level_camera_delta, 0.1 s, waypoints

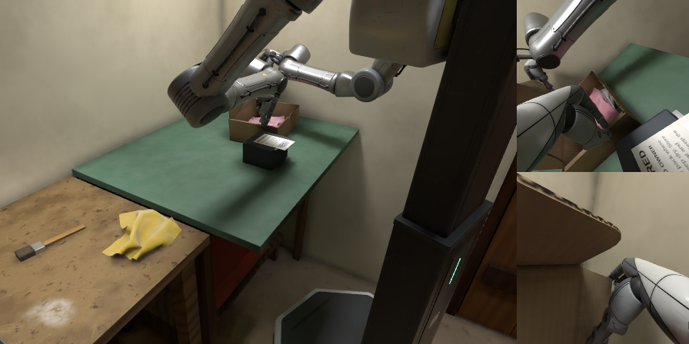R 8 361 1482, -58 74 33, -12 -47 87, 71, tips 9 -10 133, 16 108 136, 7 47 80, -11 44 71. L 33 458 1139, -13 99 7, -46 1 -89, 0, tips 17 -40 134, 17 -60 135, 7 -48 74, -11 -45 65. Base. Camera 1350, 1 50 87, 100 -3 0

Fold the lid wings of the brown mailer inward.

R501501500499500500501t500500500i509501500m500500500r500500500 L500504500500500500500t504487496i502513495m500500498r500500500 B500500500
